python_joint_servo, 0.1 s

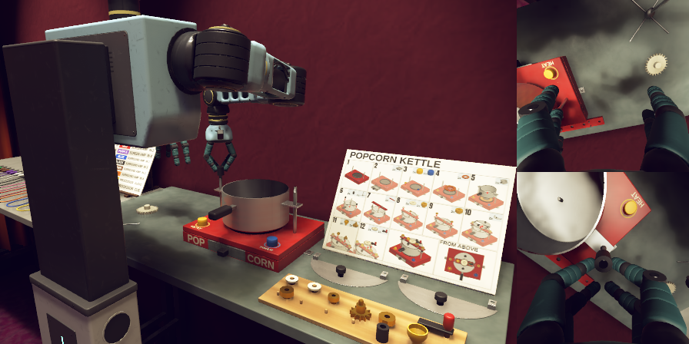R joints 79 0 -93 79 80 -86 -55, 422 86 1024, 0 0 -100, -70 71 0, 17, tips 18 -16 131, 19 17 131, -19 10 129, -19 -11 129. L joints 73 69 -84 134 -102 87 140, 347 221 1051, 0 0 -100, 26 97 0, 112, tips 18 66 131, 19 -66 131, -19 -66 131, -19 66 131. Torso joints 839. Base. Camera -460 -686 1301, 79 56 -25, 57 -82 -1
right.servo_j([1.381, 0.001, -1.617, 1.384, 1.392, -1.494, -0.957])
right.gripper.move(0.017)
right.move_thumb(0.018, -0.016, 0.131)
right.move_index(0.019, 0.017, 0.131)
right.move_middle(-0.019, 0.010, 0.129)
right.move_ring(-0.019, -0.011, 0.129)
left.servo_j([1.272, 1.203, -1.467, 2.339, -1.773, 1.521, 2.443])
left.gripper.move(0.112)
left.move_thumb(0.018, 0.066, 0.131)
left.move_index(0.019, -0.066, 0.131)
left.move_middle(-0.019, -0.066, 0.131)
left.move_ring(-0.019, 0.066, 0.131)
torso.move(0.839)
base.move(0.000, 0.000, 0.000)

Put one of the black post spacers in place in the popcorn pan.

right.servo_j([1.348, -0.005, -1.642, 1.362, 1.365, -1.460, -0.966])
right.gripper.move(0.002)
right.move_thumb(0.018, -0.011, 0.129)
right.move_index(0.019, 0.009, 0.128)
left.move_thumb(0.018, 0.066, 0.132)
left.move_index(0.019, -0.066, 0.132)
